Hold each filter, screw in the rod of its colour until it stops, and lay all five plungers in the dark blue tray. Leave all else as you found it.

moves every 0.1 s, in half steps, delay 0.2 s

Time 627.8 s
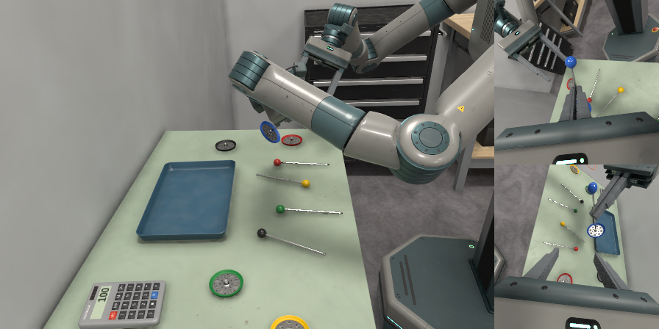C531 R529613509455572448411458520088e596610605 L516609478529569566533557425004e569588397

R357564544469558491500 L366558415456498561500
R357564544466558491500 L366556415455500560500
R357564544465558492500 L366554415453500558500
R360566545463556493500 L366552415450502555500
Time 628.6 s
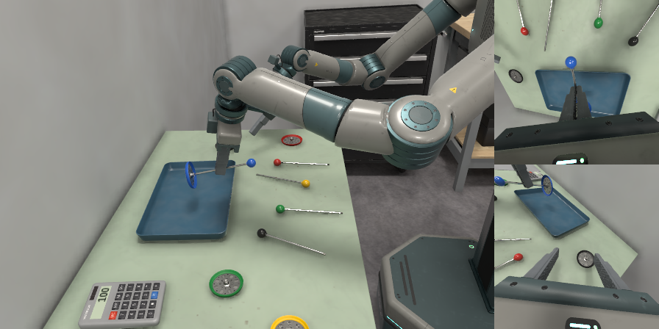C531 R481635523433561458440490580088e600620589 L471629449473594522504523403004e565580397

R467512512 L411558427459500536500
Re496500482 L444562441473500523500
L471562455486500514500
L491552470
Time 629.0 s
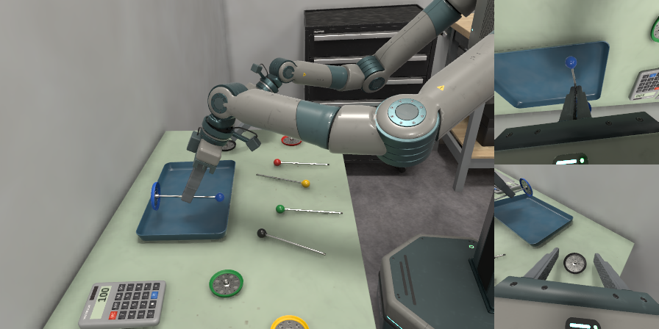C531 R470641527428558461453500588088e597619582 L452639435452588497501497400004e563581401

L499536484
L502518493
hold
hold
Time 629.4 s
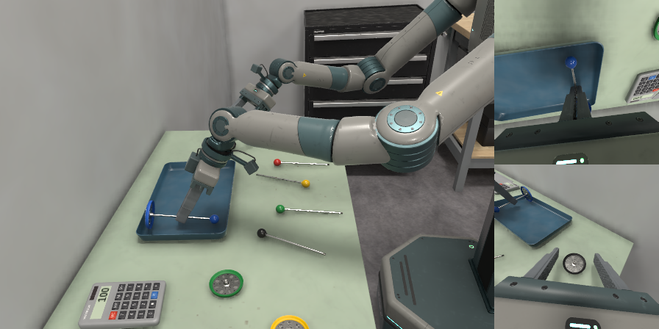C531 R470641527428557462453500588088e598620581 L449647430448585494501493400004e564584402

L504500502
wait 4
R501496501
hold
hold
R499508499 L504500502500500500513
R494522497 L504498502
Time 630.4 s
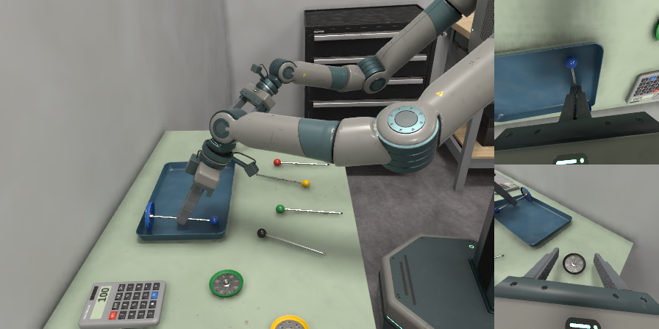C531 R470641527427557462453500588088e598620581 L449648429448585494501493400004e564585402

R492538494 L508486503e498504504
R492544494 L517468503e504500493
R494538497 L528438504500498500500
R500528500 L540412501504492499509
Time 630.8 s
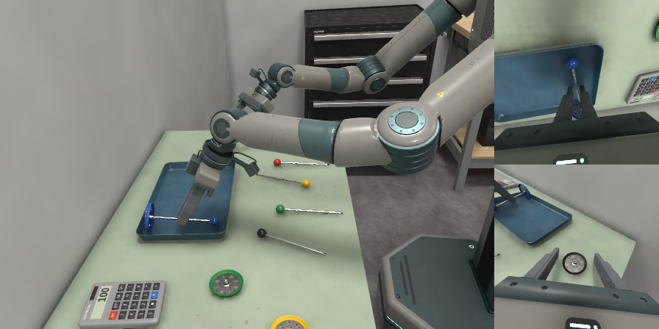C531 R469645526428557462453500588088e597620580 L450647430448585494501493400017e564585402

R501514501 L554412496520472498500
R504506502500500500460 L567434489535448497500
R501500501500500500460 L581470478552422494500
R501498501500500500460 L588496471564404492500
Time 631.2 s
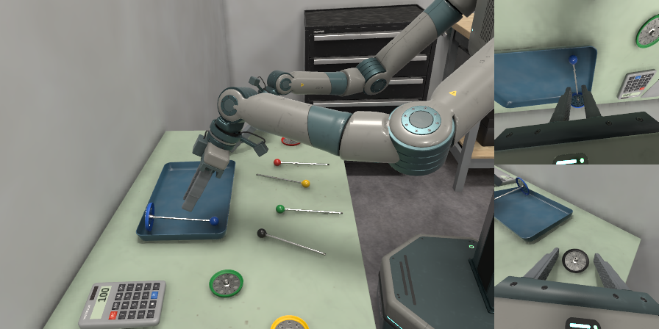C531 R468650525427557462453500588088e597620579 L457635429449586494509499400026e567582396

R501498501500500500490 L596510467568392490500e558540456
R504498502500500500490 L596514467568388488500
R504498502500500500490 L597516469567386486500
R503494503 L597516466565384485500
